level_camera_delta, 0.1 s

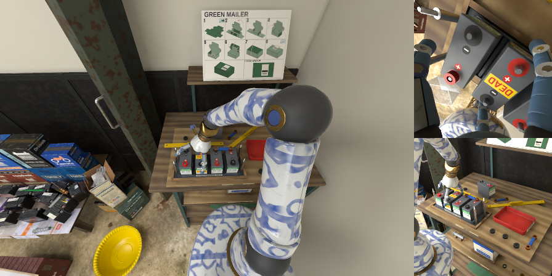R -62 596 416, -34 94 -2, 94 35 3, 142, tips 0 -82 146, 71 41 147, -71 41 146. Base. Camera 1549, 0 74 67, 100 0 0

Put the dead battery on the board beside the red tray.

R500500500t500504500i497499499m503499500 B500500500
